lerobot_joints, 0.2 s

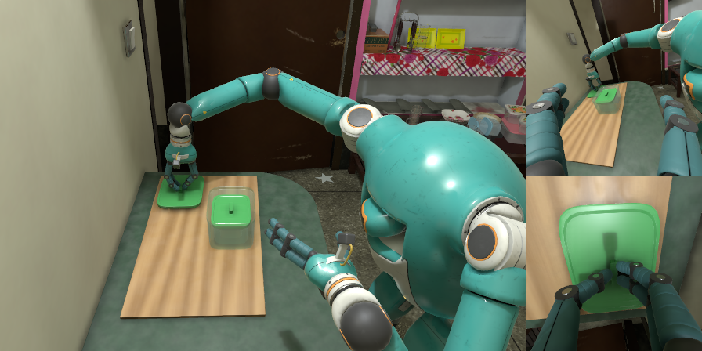R joints 88 91 -69 84 -84 77 -148, 536 -480 840, 7 -2 -100, 96 -28 7, 5, tips 0 -11 145, 12 11 147, -12 11 147. L joints 47 31 14 128 -68 80 -137, 377 77 1053, -6 -100 -7, -95 8 -30, 126, tips 0 75 145, 12 -74 147, -12 -74 147. Torso joints 391. Base. Camera 675 637 1578, -29 -79 -53, -94 33 3
{"right_j1.pos": 87.7, "right_j2.pos": 90.9, "right_j3.pos": -68.9, "right_j4.pos": 84.5, "right_j5.pos": -83.7, "right_j6.pos": 76.8, "right_j7.pos": -148.2, "right_grip.pos": 4, "right_thumb_x.pos": 0.0, "right_thumb_y.pos": -11.0, "right_thumb_z.pos": 145.3, "right_index_x.pos": 11.5, "right_index_y.pos": 10.6, "right_index_z.pos": 146.7, "right_middle_x.pos": -11.5, "right_middle_y.pos": 10.7, "right_middle_z.pos": 146.7, "left_j1.pos": 47.1, "left_j2.pos": 31.3, "left_j3.pos": 13.7, "left_j4.pos": 127.9, "left_j5.pos": -68.4, "left_j6.pos": 79.8, "left_j7.pos": -136.6, "left_grip.pos": 100, "left_thumb_x.pos": 0.0, "left_thumb_y.pos": 75.2, "left_thumb_z.pos": 145.4, "left_index_x.pos": 11.5, "left_index_y.pos": -74.1, "left_index_z.pos": 146.5, "left_middle_x.pos": -11.5, "left_middle_y.pos": -74.1, "left_middle_z.pos": 146.5, "t1.pos": 391.0, "forward.pos": 0.0, "left.pos": 0.0, "turn_left.pos": 0.0}

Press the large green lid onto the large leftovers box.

{"right_j1.pos": 90.1, "right_j2.pos": 92.3, "right_j3.pos": -67.4, "right_j4.pos": 85.4, "right_j5.pos": -83.0, "right_j6.pos": 80.6, "right_j7.pos": -147.7, "right_grip.pos": 0, "right_thumb_x.pos": 0.0, "right_thumb_y.pos": 3.7, "right_thumb_z.pos": 138.6, "right_index_x.pos": 11.5, "right_index_y.pos": -1.6, "right_index_z.pos": 141.4, "right_middle_x.pos": -11.5, "right_middle_y.pos": -1.5, "right_middle_z.pos": 141.2, "left_j1.pos": 47.1, "left_j2.pos": 31.3, "left_j3.pos": 13.7, "left_j4.pos": 127.9, "left_j5.pos": -68.3, "left_j6.pos": 79.8, "left_j7.pos": -136.6, "left_grip.pos": 100, "left_thumb_x.pos": 0.0, "left_thumb_y.pos": 75.2, "left_thumb_z.pos": 145.4, "left_index_x.pos": 11.5, "left_index_y.pos": -74.1, "left_index_z.pos": 146.5, "left_middle_x.pos": -11.5, "left_middle_y.pos": -74.1, "left_middle_z.pos": 146.5, "t1.pos": 391.1, "forward.pos": 0.0, "left.pos": 0.0, "turn_left.pos": 0.0}
